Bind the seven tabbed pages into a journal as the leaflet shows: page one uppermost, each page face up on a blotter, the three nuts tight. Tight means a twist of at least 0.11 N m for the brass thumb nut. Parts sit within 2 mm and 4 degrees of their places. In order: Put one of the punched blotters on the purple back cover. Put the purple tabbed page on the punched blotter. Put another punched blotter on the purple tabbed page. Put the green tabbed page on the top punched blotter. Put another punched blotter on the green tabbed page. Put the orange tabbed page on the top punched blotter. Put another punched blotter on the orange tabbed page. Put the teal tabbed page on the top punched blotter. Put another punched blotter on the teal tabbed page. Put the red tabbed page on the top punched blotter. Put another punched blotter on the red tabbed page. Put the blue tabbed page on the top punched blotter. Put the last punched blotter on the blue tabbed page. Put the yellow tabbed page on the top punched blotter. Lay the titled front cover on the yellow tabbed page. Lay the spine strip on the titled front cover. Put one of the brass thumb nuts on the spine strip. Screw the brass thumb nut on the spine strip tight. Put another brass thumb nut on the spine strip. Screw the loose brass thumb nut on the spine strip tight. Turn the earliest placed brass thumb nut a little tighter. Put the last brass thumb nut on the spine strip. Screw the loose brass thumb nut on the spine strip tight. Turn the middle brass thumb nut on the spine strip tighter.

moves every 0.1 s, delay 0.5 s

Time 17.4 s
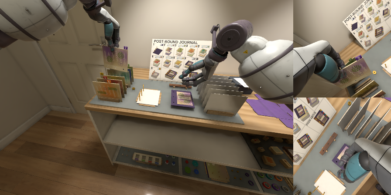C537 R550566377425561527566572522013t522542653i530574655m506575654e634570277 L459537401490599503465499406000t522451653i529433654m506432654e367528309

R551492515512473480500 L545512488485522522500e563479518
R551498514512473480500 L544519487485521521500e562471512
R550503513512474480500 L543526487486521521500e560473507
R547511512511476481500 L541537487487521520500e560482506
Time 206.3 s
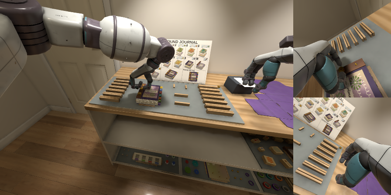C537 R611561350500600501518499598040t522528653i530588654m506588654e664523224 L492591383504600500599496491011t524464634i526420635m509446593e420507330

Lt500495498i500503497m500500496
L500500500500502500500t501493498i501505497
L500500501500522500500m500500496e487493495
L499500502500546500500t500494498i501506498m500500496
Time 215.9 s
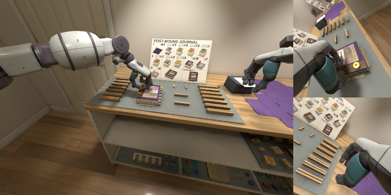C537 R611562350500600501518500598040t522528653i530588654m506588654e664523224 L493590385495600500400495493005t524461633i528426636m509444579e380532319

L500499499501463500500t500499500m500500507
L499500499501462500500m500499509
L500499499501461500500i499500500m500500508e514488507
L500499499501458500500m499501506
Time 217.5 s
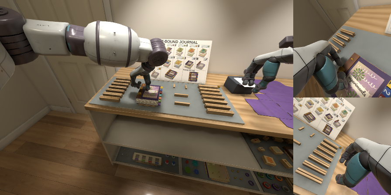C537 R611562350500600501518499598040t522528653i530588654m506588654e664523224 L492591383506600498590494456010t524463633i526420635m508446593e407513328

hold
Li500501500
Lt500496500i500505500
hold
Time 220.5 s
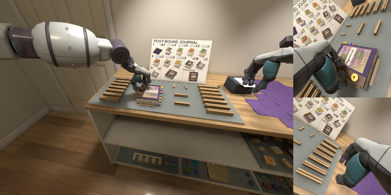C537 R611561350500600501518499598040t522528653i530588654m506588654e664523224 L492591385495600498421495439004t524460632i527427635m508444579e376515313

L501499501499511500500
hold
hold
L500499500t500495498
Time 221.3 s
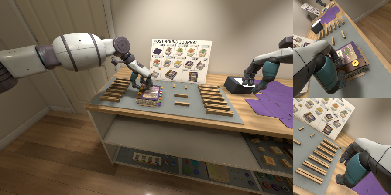C537 R611562350500600501518499598040t522528653i530588654m506588654e664523224 L493591385496600502401496509004t525460633i527427635m508444579e382535320

L499497499500463499500t500502500i500499500
L499499499500464499500t500504500i499495500m500501504
L500501499501464499500i499494500m500501507
L500500499501464500500t499501501m500500507
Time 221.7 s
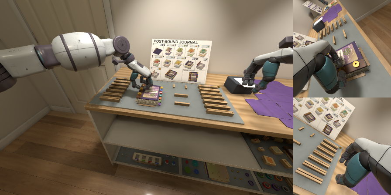C537 R611562350500600501518499598040t522528653i530588654m506588654e664523224 L493590385495600500400495500005t525460633i527427635m508444579e381533319

L499500499501463500500m500500508
L499500499500462500500m500500507
L500500499501461500500
L500501498501457501500m500500503e522488512
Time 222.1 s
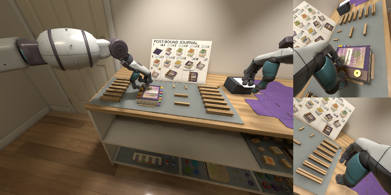C537 R611562350500600501518499598040t522528653i530588654m506588654e664523224 L493590385496600497414495449008t525463632i527424635m508445579e375525315

L500501498500454501500
L500500498500450501500e537488519
L500502498500446501500e546489522
L500503498500442502500
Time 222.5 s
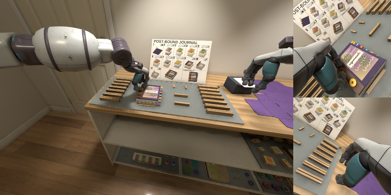C537 R611562350500600501518499598040t522528653i530588654m506588654e664523224 L492590385498600496452495413011t524464633i526420635m508446590e376520314

L501503498499439502500e558497524
L502504498499438502500e560487519
L502504498499439502500e563471512
L502502498499450503500e550477507
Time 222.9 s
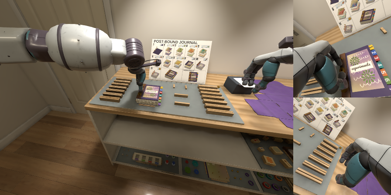C537 R611562350500600501518499598040t522528653i530588654m506588654e664523224 L492589384502600495515495401011t524464633i526419635m508446592e386516320

L501499499499473502500
L500500499499491502500
hold
hold
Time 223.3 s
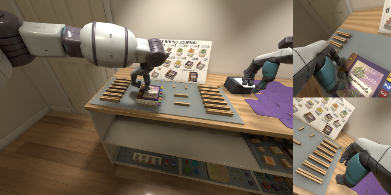C537 R611562350500600501518499598040t522528653i530588654m506588654e664523224 L492591384506600498585494447011t524464633i526419635m508446592e407514328

Lt500498500i500503500
Lt500496500i500505500
Lt500496500
Lt500497500i501505500
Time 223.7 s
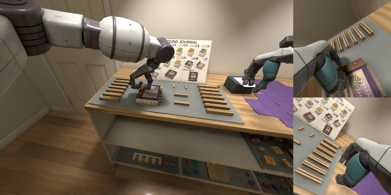C537 R611561350500600501518499598040t522528653i530588654m506588654e664523224 L492591383505600500599495491011t524464633i526419635m508446592e419507330

Lt500502500i501505500
Lt500501499i500501499
Lt500498498i500502498m500500499
Lt501494497i501504497m500501496
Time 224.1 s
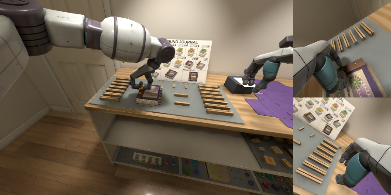C537 R611561350500600501518499598040t522528653i530588654m506588654e664523224 L492591383504600500599496491008t524462633i526422635m508446592e420507330

L500500501500511500500t501494497i501505497
L499500502500535499500t501493498i501506498m500500496e477491492
L499499502500553499500m500500496
L499499502500560500500t501495499m500500496e453491483
L499500502501561500500t501494499i501507497m500500496
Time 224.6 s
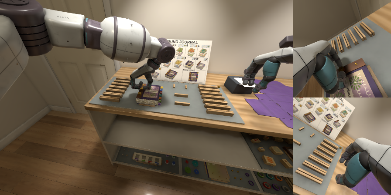C537 R611561350500600501518499598040t522528653i530588654m506588654e664523224 L492591383504600499599496491006t524462633i527425635m508446592e420507330

L500500503501560499500m500500496e446504479
L500500503500558499500m500500496
L501500503500554499500e454512480
L501500503500550499500t502494498m500499497e462507481
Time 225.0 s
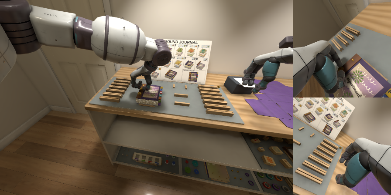C537 R611562350500600501518499598040t522528653i530588654m506588654e664523224 L492592384504600497586495450003t524459632i527426635m508446587e412506328

L501500502500544498500e471504484
L501500502500538498500
L501500502500535498500
L501500502500534499500e488513496
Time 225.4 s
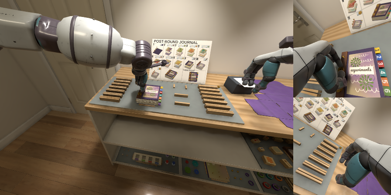C537 R611562350500600501518499598040t522528653i530588654m506588654e664523224 L492591384499600495518495402003t523459633i527426635m509446582e392506320

L502500502500533499500
L502500501499533499500e493534504
Re500501501 L502500501499533499500e495549508
L501500501499534499500e502547510
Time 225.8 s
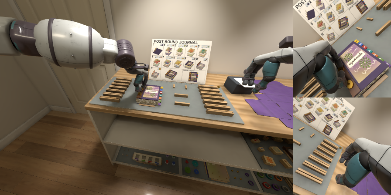C537 R611562350500600501518499598040t522528653i530588654m506588654e664523224 L492591385496600496454495411004t524460633i527427635m509445579e380509314

L502500501499536499500
L502500500499537500500
L502500500499532500500
L502500500499519500500e514505509
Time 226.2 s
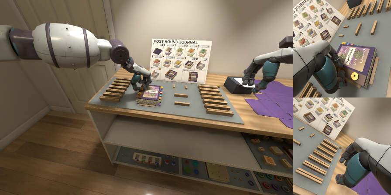C537 R611562350500600501518499598040t522528653i530588654m506588654e664523224 L493591385495600499417495444004t524460633i527427636m509445579e376517314

hold
hold
hold
L501499500t500496499i501504498m500499500
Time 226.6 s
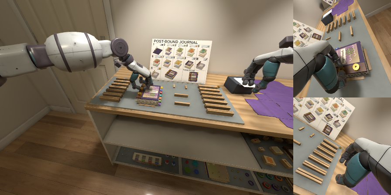C537 R611561350500600501518499598040t522528653i530588654m506588654e664524224 L493591385495600501400495492004t525460633i527426636m509445579e379532318

L501498500499497500500t500499500i500501500m500499500
L500496501499484500500t500501500i500499500m500501500
L499496501499470500500m500501500
L499496500500463499500t500501500i500498500e481482486
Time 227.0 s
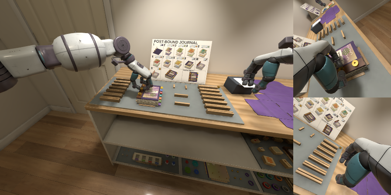C537 R611562350500600501518499598040t522528653i530588654m506588654e664524224 L493592385496600502400495509004t525460633i527427636m509445579e382534320

L499497499501462499500t500502500i500498500e485476487
L499499499501464499500t500505500i499494500m500500503
L500499499500465499500t500503500m500500507
L499501499500464500500t500501500m500501509
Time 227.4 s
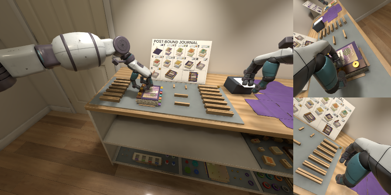C537 R611562350500600501518499598040t522528653i530588654m506588654e664524224 L493591385495600500400495500005t525461634i527426636m509445579e381533319

L499500500501462500500m500501509
L499500500501462500500m500500506
L499500499501461500500m500499504
L499500499500457501500
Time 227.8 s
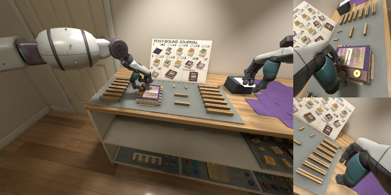C537 R611561350500600501518499598040t522528653i530588654m506588654e664523224 L493589385496600498414495449008t525463633i526423636m509445580e375524314

L499500499500454501500e530488516
L500501499500450501500m500500501
L500502498500445501500e546488522
L500502498500441502500
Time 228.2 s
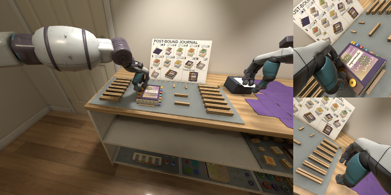C537 R611562350500600501518499598040t522528653i530588654m506588654e664524224 L492589385498600496451495413011t524464633i526420636m509447590e376520314

L500502498500439502500e557495523
L502505498499439502500e560484518
L502504498498439502500e563471512
L502500499499449503500e550479508
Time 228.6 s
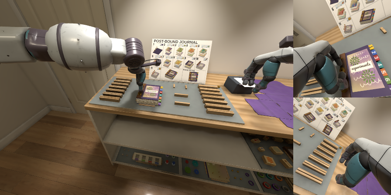C537 R611561350500600501518499598040t522528653i530588654m506588654e664523224 L492589384502600495514495401011t524464633i526419636m509446592e386517320

L500500498499472503500
L499500499
hold
hold
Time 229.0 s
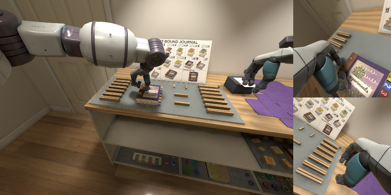C537 R611562350500600500518500598040t522528653i530588654m506588654e664523224 L492591383506600498584494447011t524464633i526419636m509446593e407513328

L501500500500500500500
Lt500499500i501502500
Lt500496500i501506500
hold
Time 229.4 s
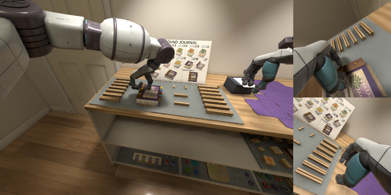C537 R611562350500600501518499598040t522528653i530588654m506588654e664524224 L492592383504600499599496490011t524464633i526419636m509446593e419509331

Li500506500
Lt500502500i501506500
Lt500500499i500502498
Lt500497498i501504497m500500497
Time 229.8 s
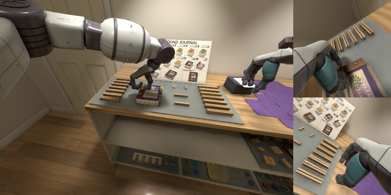C537 R611562350500600501518499598040t522528653i530588654m506588654e664524224 L492592383504600499599496490011t524464633i526420636m509446593e419509331

Lt501494497i501505496m500501496
L501500500500503500500t500494498
L500500501500522500500t500494498i501507497m500500496e489492495
L499499502500545500500m500500496
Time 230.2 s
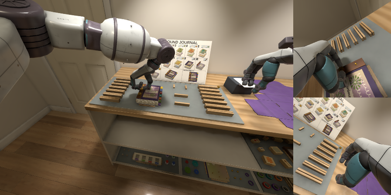C537 R611562350500600501518499598040t522528653i530588654m506588654e664524224 L492592383504600499599496490005t524461633i527426636m509446593e420509331

L499499502500559500500m500500496e457491485
L499499502501561500500m500500496e450495482
L500499502501561499500m500500496e448500480
L501499503500559499500m500500496
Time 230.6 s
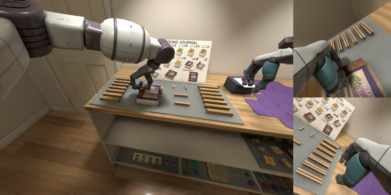C537 R611562350500600501518499598040t522528653i530588654m506588654e664524224 L492592383504600499599496489004t525460632i527426635m509446589e419509331

L501499503500556499500e449512479
L500500502501552498500m500499497e456513480
L501499502501548498500e467505482
L501499502500541498500
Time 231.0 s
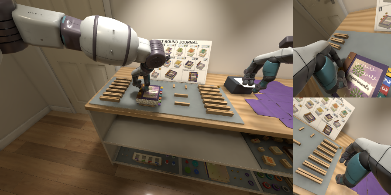C537 R611562350500600501518499598040t522528653i530588654m506588654e664524224 L492591384502600496565496424003t523460632i527427635m509446584e405505325

L501499502500536498500e483507491
L501499502500534499500
L501499501500533499500
L501499501499533499500
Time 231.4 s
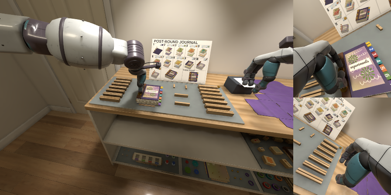C537 R611562350500600501518499598040t522528653i530588654m506588654e664524224 L492591384498600495489495401003t523460632i527427635m509446580e385508317

L501499501499533499500e494535505
L501499501499533499500e499541508
L501500501499535499500
L501499500499537499500
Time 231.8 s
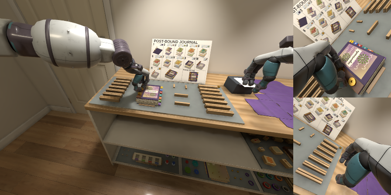C537 R611561350500600501518499598040t522528653i530588654m506588654e664524224 L492591385496600497438495422004t524460632i527427635m509445579e378510313

L502499500499537500500
L501499500499526500500e515512511
L501499500499512499500
hold
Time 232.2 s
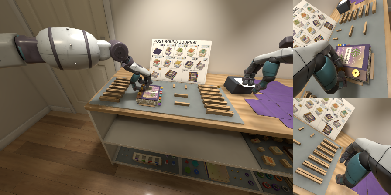C537 R611562350500600501518499598040t522528653i530588654m506588654e664524224 L493592385495600499409495459004t524460632i527427636m509445579e376523315

hold
L500498500t501495499i501505497m500499500
L500497501499497500500t500498500i500502499
L500496501500484500500t500501500i500500499m500501500
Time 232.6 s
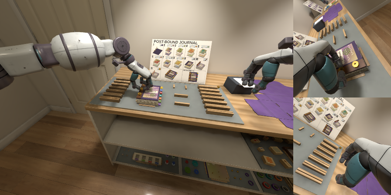C537 R611562350500600501518499598040t522528653i530588654m506588654e664524224 L493591385496600502400495506004t524460632i527427635m509445579e381532320

L499495501500470500500i500499500m500501500e483482487
L499496499500463500500t500501499e482476485
L499497499500463500500t500502500i500498500e487475487
L499499499500464499500t500503500i499495500m500500503
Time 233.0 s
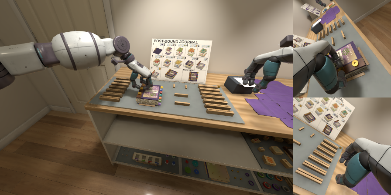C537 R611561350500600501518499598040t522528653i530588654m506588654e664523224 L493591385496600501400496509004t524460632i527427636m509445579e382532320

L499500500501466499500t500504501i499494500m500500507
L499501499501466500500t500502501m500502509
L499500499501464500500t500500501m500501509e501501501
L500500499501463500500m500500507
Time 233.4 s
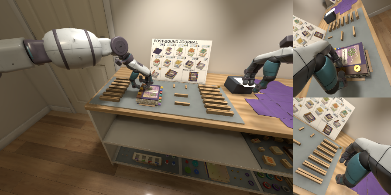C537 R611561350500600501518499598040t522528653i530588654m506588654e664523224 L493589385495600499404495474005t524461632i527426636m509445579e378526316

L499502500501462500500
L500501499500459501500m500499502
L500500498500455501500m500499501e527490515
L500500499500451501500
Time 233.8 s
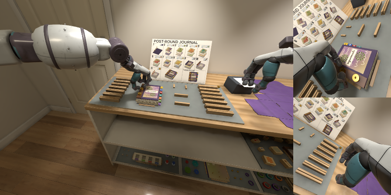C537 R611562350500600501518499598040t522528653i530588654m506588654e664524224 L492590385497600496429495430011t524465633i526420636m509446585e375518313

L500502498500446501500e546488522
L500502498500442502500
L500502498500440503500e555495523
L501504498499439502500e559491520
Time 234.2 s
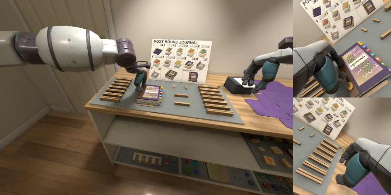C537 R611562350500600501518499598040t522528653i530588654m506588654e664524224 L492590385500600495476495403011t524464633i526420636m509446592e379519316

L502505498498439502500e563473513
L502502498499446502500e554474508
L501499499499468503500
L499500499499488502500
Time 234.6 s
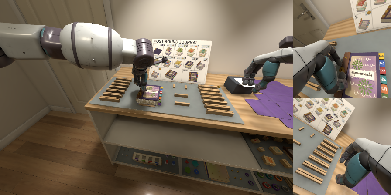C537 R611562350500600501518499598040t522528653i530588654m506588654e664524224 L492590384504600496550494414011t524464633i526420636m509446593e395515324

L498501500499498501500
hold
hold
Li500501500
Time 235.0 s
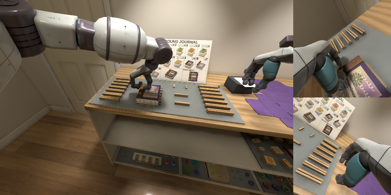C537 R611561350500600501518499598040t522528653i530588654m506588654e664523224 L492591383506600500598494481011t524464633i526420636m509446593e417507329

Lt500496500i501505500
hold
Lt500496500i501506500
Lt500502500i500505500
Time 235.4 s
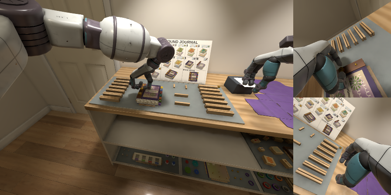C537 R611561350500600501518499598040t522528653i530588654m506588654e664523224 L492591383505600499599495491011t524464633i526420636m509446593e420508330

Li500502500
Lt500499499i500502498
Lt501495498i501504497m500500496
L501500499500501500500t501493497i501506496
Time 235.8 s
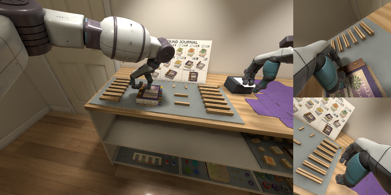C537 R611561350500600501518499598040t522528653i530588654m506588654e664523224 L492591383504600499599496491007t524461633i527423636m509446593e420508330

L501500500500518500500i501506497m500500496e490494496
L500500502500542500500t500494498i501507497m500500496
L499499502500557500500m500500496e460490486
L499500502501561500500m500500496e451493482
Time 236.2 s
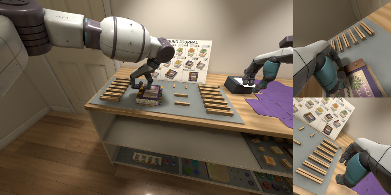C537 R611561350500600501518499598040t522528653i530588654m506588654e664523224 L492591383504600499599496491006t524463633i527426636m509446593e420508330

L500500502501561499500m500500496e448498480
L500500502500560499500m500500496
L500500502500557499500e449511479
L501500502501553499500m500499497
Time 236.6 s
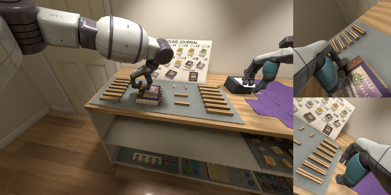C537 R611562350500600501518499598040t522528653i530588654m506588654e664524224 L492591383504600498593495464004t524460632i527426635m509445588e415506329

L501500502501549498500e465508482
L501500502500542498500
L501500501500537498500e483507491
L501500501500534499500
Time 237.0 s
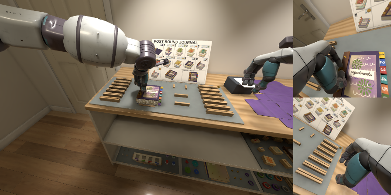C537 R611562350500600501518499598040t522528653i530588654m506588654e664524224 L492591384500600495531495405004t523460632i527426635m509445582e395506321

L501500501500534499500
L501500501499533499500e491525501
L501500501499533499500e493538505
L501501501499533499500e496547507
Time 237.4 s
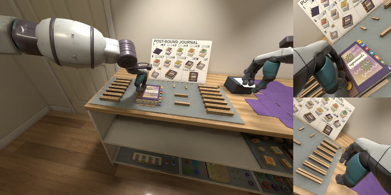C537 R611561350500600501518499598040t522528653i530588654m506588654e664524224 L492591385497600496462495408005t524460633i527427635m509444580e381509315

L500501500499535500500
L500501500499537500500
L501501500499538500500
L501501500499528500500
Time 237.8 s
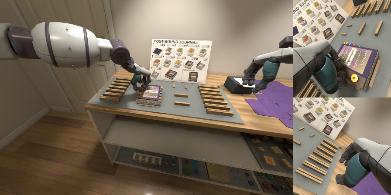C537 R611562350500600501518499598040t522528653i530588654m506588654e664524224 L493591385495600498423495437005t524461633i527427635m509444579e377515313

L501501500499513500500
hold
hold
L500500500t501496498i501504498m500500499
